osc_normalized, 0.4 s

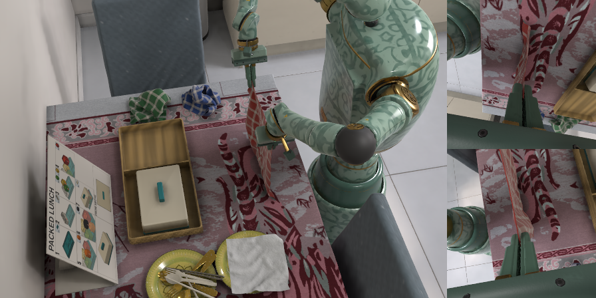R 375 -121 272, -1 47 -88, 100 1 0, 2. L 373 148 271, -1 -31 -95, 100 0 -1, 2. Base. Camera 697 1174 1629, -10 -61 -79, -98 19 -1

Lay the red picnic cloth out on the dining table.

[0.236, 0.003, -0.207, 0.000, 0.000, 0.000, 1.00, 0.237, 0.004, -0.211, 0.000, 0.000, 0.000, 1.00, 0.000, 0.000, 0.000]
